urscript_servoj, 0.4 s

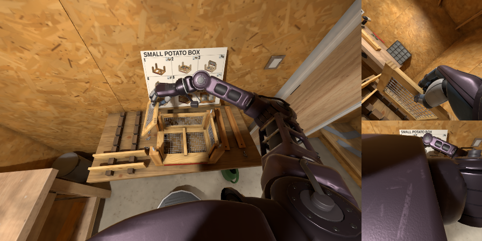R joints 62 42 -63 104 109 -42 -46, 482 13 387, 14 50 -85, 6 86 51, 6, tips 11 28 105, 18 47 105, 3 47 105, -10 46 102, -23 45 91. Torso joints 923. Base. Head -11 54. Camera 123 -17 754, 57 -11 -81, -20 -98 0
servoj([1.0744, 0.7412, -1.0963, 1.8108, 1.9107, -0.7362, -0.8035])
rq_move(236)
set_thumb([0.011, 0.028, 0.105])
set_index([0.018, 0.047, 0.105])
set_middle([0.003, 0.047, 0.105])
set_ring([-0.010, 0.046, 0.102])
set_little([-0.023, 0.045, 0.091])
set_torso([0.923])
set_base([0.000, 0.000, 0.0000])
set_head([-0.1990, 0.9498])

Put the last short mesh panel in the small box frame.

servoj([0.8760, 0.7628, -0.9493, 1.7173, 2.1988, -0.8996, -1.1679])
rq_move(255)
set_thumb([0.010, 0.062, 0.087])
set_index([0.016, 0.028, 0.096])
set_middle([0.004, 0.039, 0.101])
set_ring([-0.010, 0.042, 0.101])
set_little([-0.021, 0.043, 0.090])
